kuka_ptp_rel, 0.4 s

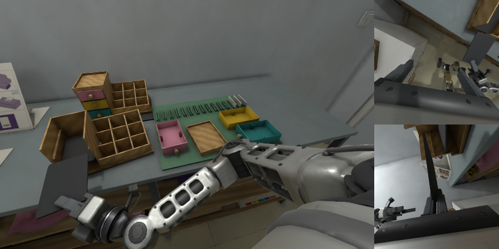R joints 46 17 -100 107 128 54 8, 388 138 963, 73 68 0, 0 0 -100, 5. L joints 104 67 -78 102 101 -113 38, 401 340 1158, 0 0 -100, 0 -100 0, 110. Torso joints 461. Base. Head -30 41. Camera 113 -42 1342, 65 -37 -66, -49 -87 0

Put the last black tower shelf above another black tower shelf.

R: PTP_REL {A1 1.11, A2 0.23, A3 1.18, A4 -2.14, A5 0.42, A6 -2.48, A7 1.60}
R: GRIP(0.0)
